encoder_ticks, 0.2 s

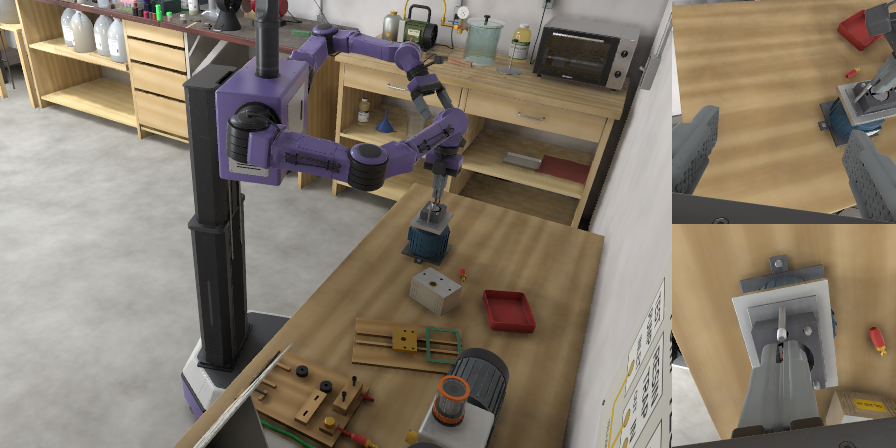R joints 84 10 98 71 44 116 -50, 548 8 185, 0 0 -100, 95 -31 0, 3. L joints 167 80 21 121 98 49 -24, 524 262 333, 57 -51 -64, -66 -75 0, 94. Torso joints 782. Base. Camera 451 -1417 934, -11 84 -53, 98 17 6
3005,2162,3159,2860,2543,3370,1479,3,3945,2955,2290,3421,3165,2606,1778,94,782,0,0,2048

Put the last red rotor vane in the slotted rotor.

3001,2162,3157,2863,2537,3367,1490,0,3945,2955,2290,3421,3165,2606,1778,94,782,0,0,2048
